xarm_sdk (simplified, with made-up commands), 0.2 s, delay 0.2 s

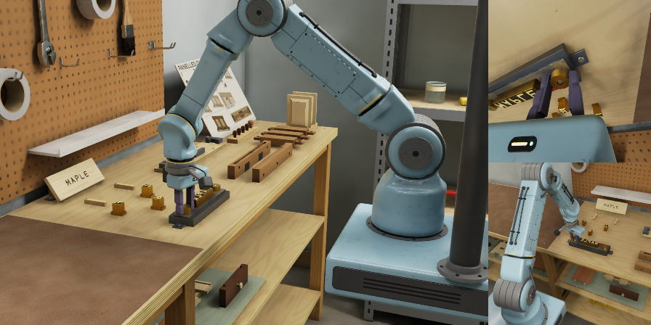R 564 46 39, 1 0 -100, 26 97 0, 26. Base. Camera -49 1279 551, 33 -90 -28, -94 -35 1
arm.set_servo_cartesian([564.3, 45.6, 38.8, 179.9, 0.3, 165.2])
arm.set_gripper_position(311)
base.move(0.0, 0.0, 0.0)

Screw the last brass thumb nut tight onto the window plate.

arm.set_servo_cartesian([570.6, 38.2, 36.7, 180.4, 0.1, 118.6])
arm.set_gripper_position(171)
base.move(0.0, -0.1, 0.0)
